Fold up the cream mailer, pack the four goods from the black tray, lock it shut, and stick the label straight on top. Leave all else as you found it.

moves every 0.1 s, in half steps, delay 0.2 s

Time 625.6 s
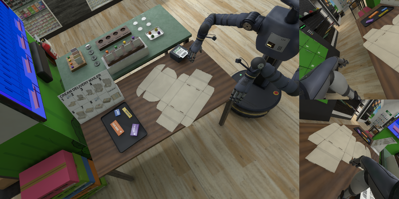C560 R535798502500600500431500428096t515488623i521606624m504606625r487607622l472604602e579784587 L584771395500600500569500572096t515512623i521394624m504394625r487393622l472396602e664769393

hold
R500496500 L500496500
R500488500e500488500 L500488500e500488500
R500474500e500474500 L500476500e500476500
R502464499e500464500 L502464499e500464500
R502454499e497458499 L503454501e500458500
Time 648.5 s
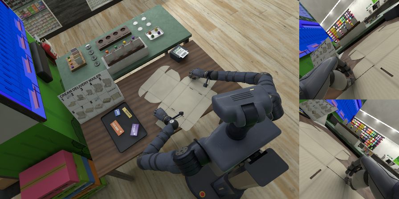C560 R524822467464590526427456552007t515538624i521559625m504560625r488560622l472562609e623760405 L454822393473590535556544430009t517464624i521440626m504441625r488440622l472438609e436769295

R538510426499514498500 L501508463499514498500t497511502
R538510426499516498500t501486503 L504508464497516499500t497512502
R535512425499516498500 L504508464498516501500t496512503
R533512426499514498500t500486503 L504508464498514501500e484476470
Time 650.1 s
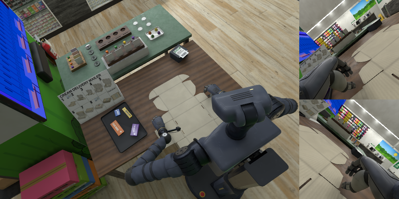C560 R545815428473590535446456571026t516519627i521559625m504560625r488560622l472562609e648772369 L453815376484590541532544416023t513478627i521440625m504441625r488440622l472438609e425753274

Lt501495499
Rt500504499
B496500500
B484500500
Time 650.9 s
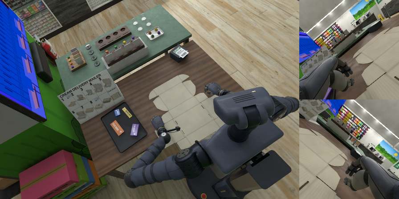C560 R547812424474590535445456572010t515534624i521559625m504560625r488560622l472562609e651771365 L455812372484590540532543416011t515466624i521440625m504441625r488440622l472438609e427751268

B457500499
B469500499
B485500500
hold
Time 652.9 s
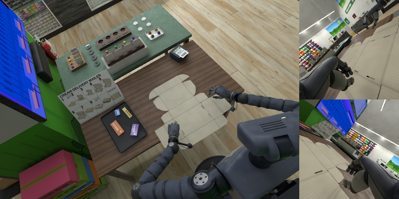C560 R552810418447580529432440542026t515527624i521567625m504567625r488568622l472570609e661764357 L486811357498593536479535409006t515463624i521443625m504442625r488442622l472440609e436745258

R477512542513446502500t500490500i500509500m500509500r500509500l500509500 L586506529484572508500t500498500i500501500m500501500r500501500e530394672
R480520522511448494500t500498500i500501500m500502500r500501500l501502500 L586518527483566507500t500501501
R485520510509456491500t500491500i500508500m500508500r500509500l501508500 L569534516486546503500
R488516507509464491500t500491500i500509500m500509500r500509500 L549548499487520500500i500499500
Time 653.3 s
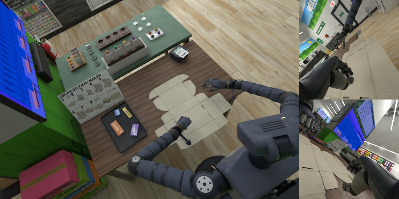C560 R545812431432573510427432503046t515517624i521577625m504577625r488577622l472580610e640761376 L507812364510597522427522436002t515461624i521444625m504444625r488443622l472441609e441721299

R492510502505478493500 L528546490492506497500t500501500
R495506498m500504500l500503500 L509534491500500500500
R499504498500498500500l500503499 L503522494508500503500
R500502500 L504518495513500507500
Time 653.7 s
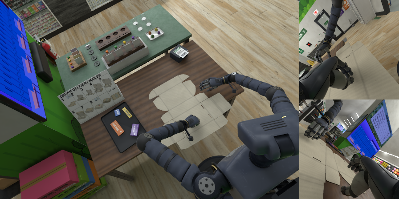C560 R543815432435576499425436483062t515509624i521586625m504586625r487586622l473586610e630760381 L517821364512598513417517446003t515462624i521444625m504444625r488444622l472441609e448722309

R497500499500500500500 L504516495515500508500
R491502496 L503512496515500508500
R481502490l499503499 L499508498513500507500
R468502483l499503499 L499506498
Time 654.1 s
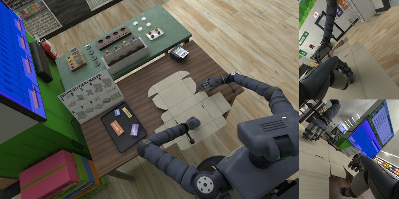C560 R543816432435576498425436482065t515507624i521586625m504587625r487587622l474586610e628760381 L518825364508597521417518448003t514462624i521444625m504444625r488444622l472441609e446731303

R462500479 L500504500503500501500
R458500477l499503499
R469500485 L498496501496500497500t501502501
R487500493l499503499 L498492501487500493500
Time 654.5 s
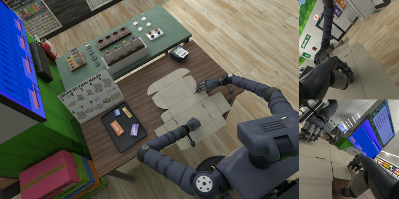C560 R536816429435576498425436482065t515507624i521586625m504587625r487587622l473585610e627761381 L517826363505596527416519449003t515461624i521444625m504444625r488444622l472441609e445736299

Rl500503499 L498488505482500491500
Rl500503499 L499486507482500491500
L493480513487498493500t499501500
Rt501501500 L487472518t499500500
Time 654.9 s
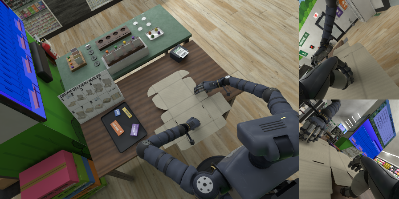C560 R532816426435576498425436482065t514507624i521586625m504587625r487587622l473584611e627762381 L517825364509598519417518448004t516463625i521444625m504444625r488444622l472441609e446729305

Rl499503499 L480472531504500503500
L477478546509502504500
Rl499503499 L480486540507500505500
Rl499503499 L491494518504500503500t500499499
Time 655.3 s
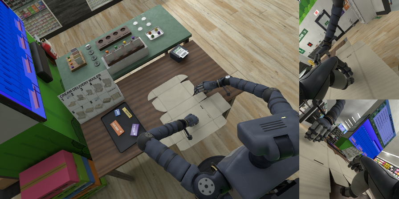C560 R533816426435576498425436482065t515507624i521586625m504587625r487587622l474584611e627762381 L515819368511598515417518446005t515463625i521444625m504444625r488444622l472441609e449720311

hold
hold
hold
hold
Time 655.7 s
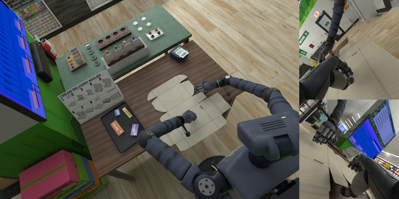C560 R533816426435576498425436483065t515507624i521586625m504587625r487587622l474583611e627762381 L512818373509598519417518447003t515462624i521444625m504444625r488444622l472441609e450718312

L486510525
L474522545
L481528537
L492532515
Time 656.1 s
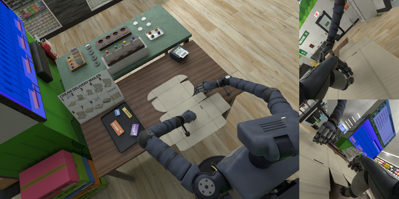C560 R533816426435576498425436482065t515507624i521586625m504587625r487587622l474583611e627762381 L511818375509598519417518447003t515462624i521444625m504444625r488444622l472441609e452718314

L496530502
R496498497t500501500 L498532496t499502501
R489494497500496500500 L500532500t499504502
R481486494499490498500 Lt500507503
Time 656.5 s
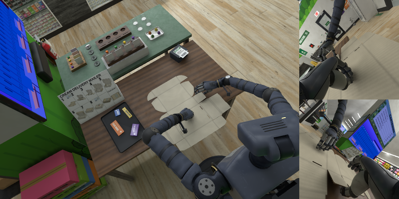C560 R533816426435576498425436482065t515507624i521586625m504587625r487587622l474583611e626762381 L508823380510598519417518447000t516459622i521444625m504444625r488444622l472441609e455720317

R472474490499488498500 L504530503t500508503
R463464486499490498500 Lt500502501i500503499m500501499
R456466480499490498500t500502501 Lt501497499i500505498m500503499
R451478476500488500500 Lt501494498i500506498m500503499
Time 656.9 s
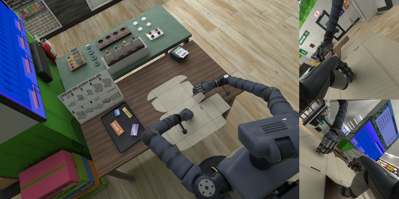C560 R529812423436576495426436478065t515506624i521586625m504587625r487587622l474583611e625760382 L508823380509598519417518447000t515457622i521444625m504444625r488444622l472441609e455721317

R446492474500488500500 Lt501494498i499506498
R446504474499490498500 Lt501494498
R449516477499494498500
R456528480
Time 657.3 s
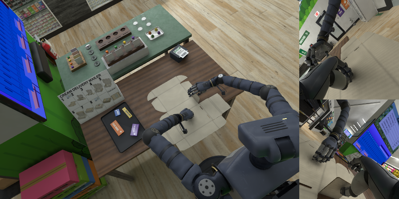C560 R519806417437577490428437471065t515507625i521586625m504587625r487587622l474583611e621758384 L508823380510598519417519447000t515455621i521447624m504447624r488444622l472441609e455721317

R466536486t501501499 Lt502495499
R476536492
R486528499
R492518502 Lt502496499i500503499
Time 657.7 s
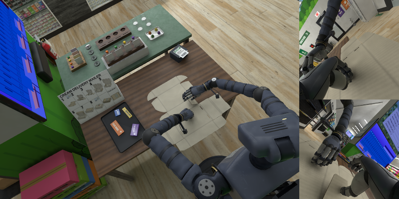C560 R509811411438577488428438469064t515507625i521586625m504587625r487587622l474583611e611762383 L509823380510598519417519448000t514455621i520447624m504447624r488444622l472441609e455721317

R501500506
R507484510 Lt502497500
R520472517 Lt502498500
R532468522t500499500 Li500503500
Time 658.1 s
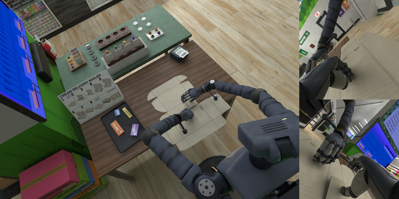C560 R508813411438577488428438469064t515508624i521586625m504587625r487587622l474583611e610762382 L508823380510598519417519448000t514455621i521447624m504447624r488444622l472441609e455721317

R539474527498502501500
R543484530498504501500 Lt502499500
R543496530498506501500 Lt501499500i500502500
R536504526498506501500 Lt501500500i500501499m500499500
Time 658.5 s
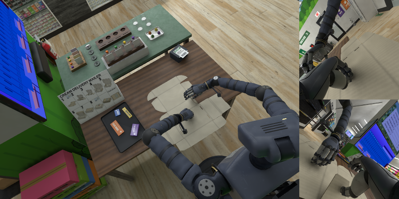C560 R515806415437577489428437470064t515508624i521586625m504587625r487587622l474583611e619758384 L509823380510598519417519448000t514455621i521448624m504446624r488444622l472441609e455721317

R521506518500504500500 Lt501501501i500501500
R505504509500502500500 Lt501502501i500500501
R498504505 Lt501499500i500502500m500501500
Lt501498500
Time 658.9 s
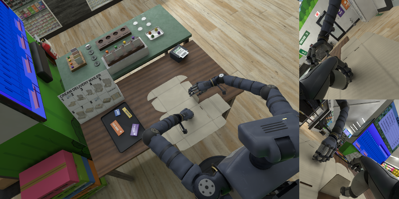C560 R522806419437577491427437473064t515508624i521586625m504587625r487587622l474583611e623758384 L509823380510598519417519447000t515455621i521447624m504446624r488444622l472441609e455721317

Lt501498500
R502500504 Lt501499500i500501500
R524488503500502500500 L499530498t501500501
R549478499498504501500t500502500r500498500 Lt501501501i499500500
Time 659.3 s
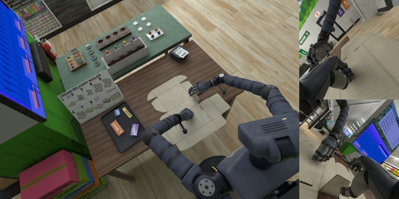C560 R522806419437577491427437473064t515508624i521586625m504587625r487587622l474583611e623758384 L509823380510598519417519447000t515455621i521448624m504446624r488444622l472441609e455721317

R560484464496512502500t500506500i500497500m500499500 Lt501502501m500499500
R558496426495522503500t500502500m500497500r500497500l499504498 Lt501503501
R557502402494528505500t500505500m500498500r500497500l499501498 Li500499500
R555506390494530505500t500512499i500494500m500496500r500495500l499499498 Lt502501501i501500500
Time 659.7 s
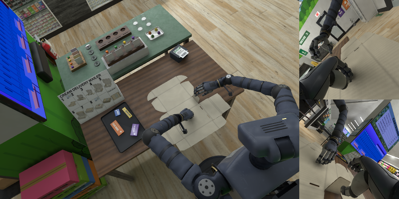C560 R534802411435576496426436481059t516511624i521584625m504586625r487585622l474583611e643755379 L509823380510598519417519448000t514455621i520448624m504445624r488444622l472441609e455721317

R550506392494530505500t500501500i500499500m500500501l499500499 Lt502498500i500502500m500501500
R541506406496526505500t500509500i500494500m500496500l499500500e573504423 Lt502496499i500503499m500502499
R536508418496522505500t499498501i500499500m500499500e557510425 Lt502495499i500504499
R532510424496520505500i500497500m500495500r500498500l500496500e547520414 Lt502496499i500503499
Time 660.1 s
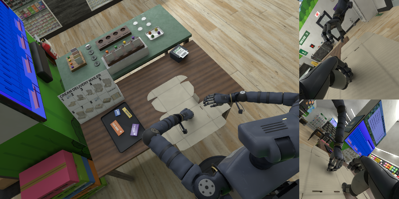C560 R545802390433574507426433499051t515517624i521581625m504584626r488580622l473583609e661756365 L509823380510598519417519448000t514455621i521447624m504446624r488444622l472441609e455721317

R532508427495520503500m500496500l500497500e541528397 Lm500501500
R532508429495520503500 Lt501498499
R525518423496520502500t500501500m500499500r500498500l500499500 Lt501499500i499502500
R504538410496518502500t501506499i500497500m500499500
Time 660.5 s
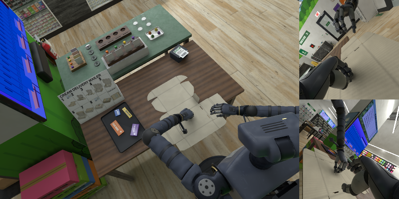C560 R552803373433573516428431512047t515517625i521578625m504578625r488578622l472580610e672759346 L508823380510598519417519447000t515455621i521447624m504446624r488444622l472441609e455721317

R480560406496514502500t500502500i500499500
R455582422498508501500t500499500i500499500m500499500 Li500501500
R448592448m500499500 Lt502499500m500499500
R467586484 Lt502500501
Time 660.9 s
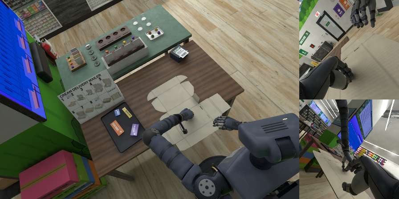C560 R550815351434572523432430523043t515519625i521576625m504577625r488577622l472579610e669773311 L509823380510598519417519448000t514455621i520448624m504447624r488444622l472441609e455722317

R484564513
R482530539
R478498548 Lt501501501i500501500
R485474535
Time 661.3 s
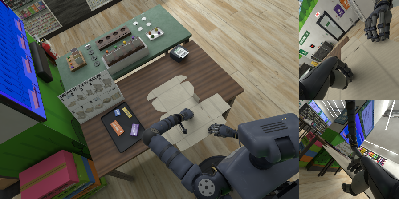C560 R545828350434572523432430523044t515517625i521576625m504576625r488577622l472579610e662779309 L509823380510598519417519448000t514455621i521448624m504446624r488444622l472441609e455721317

R491458518498502496500 Lt501502501i500499500
R492448511494504489500 Lt501503501
R488444515493508483500
R482442525492510480500t499503500 Lt501501501i500501500
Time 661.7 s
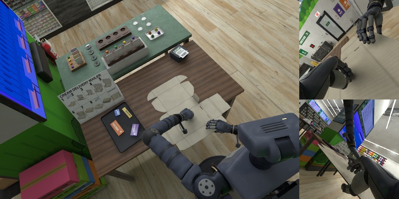C560 R542822356436573523431432524046t516515625i521576625m504576625r488577622l472579610e661780316 L508823380510598519417519448000t514455621i521447624m504445624r488444622l472441609e455721317

R475446538491510478500t499505500 Lt502498500i500503500m500501500
R470456550491508478500t498506499 Lt502495499i500504499m500502499
R466468556491510478500t498508499 Lt502496499
R465482562492512480500t498510499 Lt502498500i500502500m500501500
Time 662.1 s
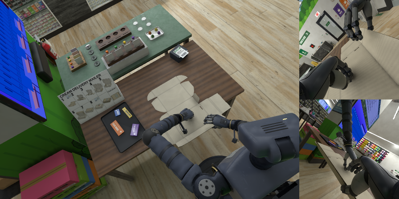C560 R538809363451585521422447534049t517512625i521576625m504576625r488577622l472579610e658781326 L509823380510598519417519448000t514455621i521447624m504446624r488444622l472441609e455721317

R464496564492512484500t497510499 Lt501499500
R466510561493512488500t497511499 Lt501500500
R472520553494514489500t496512499 Lt501501501i499500500m500499500
R475526547495512491500 Lt501502501i500499500
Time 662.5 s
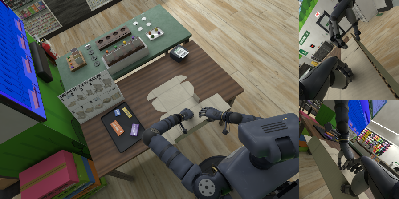C560 R532807373463591520420458543048t517513625i521576625m504576625r488577622l472579610e648785335 L509823380510598519417519447000t514455622i521448624m504446624r488444622l472441609e455721317

R478532541496510493500t497511499 Lt501503501
R484536533496508493500
R491538525497506495500t498509498 Lt502501501i500501500
R492544520 Lt502498500i500502500m500501500
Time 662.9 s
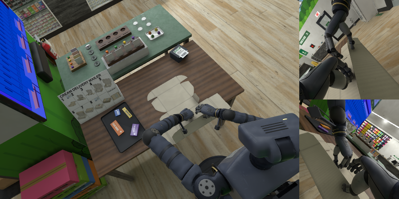C560 R528811380471594519422465551045t515516625i521576625m504576625r488577622l472579610e638789338 L509823380510598520417519448000t514455621i521447624m504445624r488444622l472441609e455722317

R494546519 Lt502496499i500503499m500502499
hold
Rt498509500 Lt502498500i500502500m500501500
hold
